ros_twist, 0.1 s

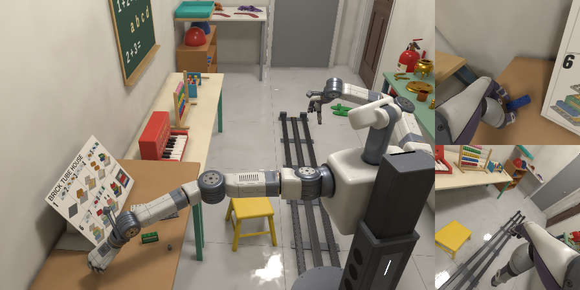R 564 -25 234, 0 0 -100, 100 0 0, 96, tips 15 -12 123, 21 106 124, 4 106 125, -13 107 122, -28 104 102. L 56 994 28, 28 20 -94, 58 -82 0, 16, tips 15 -25 124, 15 -69 125, 6 -44 75, -10 -40 66, -21 -39 59. Base. Camera -811 693 1076, 82 -14 -56, -18 -98 -2

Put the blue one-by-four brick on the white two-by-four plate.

right_twist: {linear: {x: 0.000, y: 0.000, z: 0.000}, angular: {x: 0.00, y: 0.00, z: 0.00}}
right_gripper: {position: 0.096}
right_thumb: {thumb_x: 0.000, thumb_y: 0.000, thumb_z: 0.000}
right_index: {index_x: 0.000, index_y: 0.000, index_z: 0.000}
right_middle: {middle_x: 0.000, middle_y: 0.000, middle_z: 0.000}
right_ring: {ring_x: 0.000, ring_y: 0.000, ring_z: 0.000}
right_little: {little_x: 0.000, little_y: 0.000, little_z: 0.000}
left_twist: {linear: {x: 0.004, y: -0.001, z: -0.019}, angular: {x: 0.00, y: 0.00, z: 0.00}}
left_gripper: {position: 0.017}
left_thumb: {thumb_x: 0.000, thumb_y: 0.000, thumb_z: 0.000}
left_index: {index_x: 0.000, index_y: 0.000, index_z: 0.000}
left_middle: {middle_x: 0.000, middle_y: 0.000, middle_z: 0.000}
left_ring: {ring_x: 0.000, ring_y: 0.000, ring_z: 0.000}
left_little: {little_x: 0.000, little_y: 0.000, little_z: 0.000}
cmd_vel: {linear: {x: 0.000, y: 0.000}, angular: {z: 0.00}}
